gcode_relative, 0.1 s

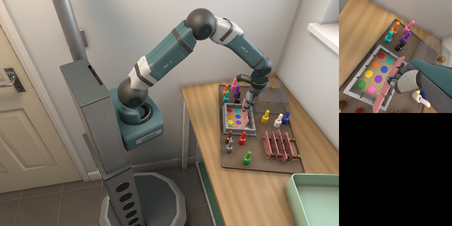R 549 -167 89, -42 -40 -81, 64 51 -58, 0, tips 36 53 117, 21 47 120, 5 40 64. Base. Camera -179 -677 908, 36 61 -71, 85 -52 -2

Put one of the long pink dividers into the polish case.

G91 G1 X-0.5 Y-0.3 Z-1.6 A-0.3 B-0.2 C0.0 S0.0
